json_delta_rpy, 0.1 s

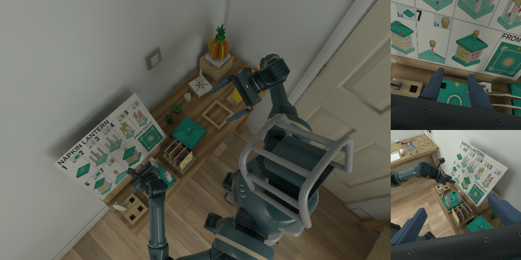R 300 -172 501, 57 62 -53, 78 -62 11, 110. L 529 126 206, 66 -19 -73, -27 -96 1, 42. Base. Camera 205 239 1247, 17 -35 -92, -90 -44 1

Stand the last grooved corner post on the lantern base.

{"left": {"position": {"x": 2.6, "y": 24.0, "z": -0.8}}}
